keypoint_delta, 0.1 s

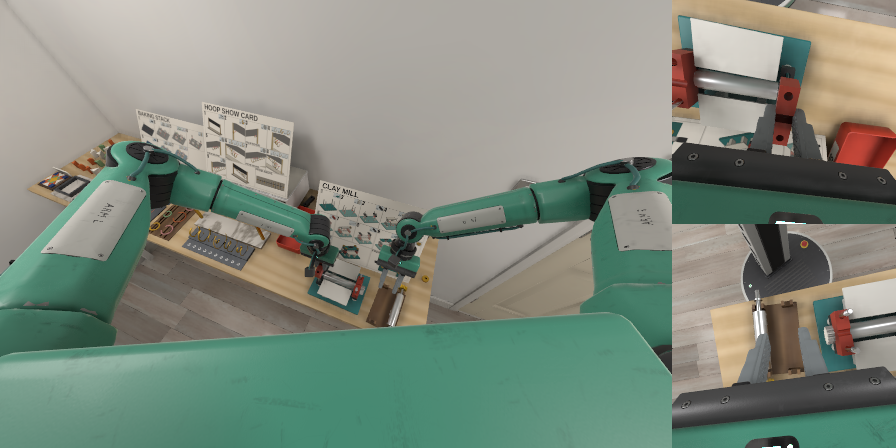R 160 672 241, -20 86 -47, -92 1 40, 32. L -51 707 328, 0 100 -1, -92 0 39, 19. Base. Camera 841, 0 82 58, 100 0 0

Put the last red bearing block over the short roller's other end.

R500500500496500502504500499 L500532501517501492482501508 B500500500
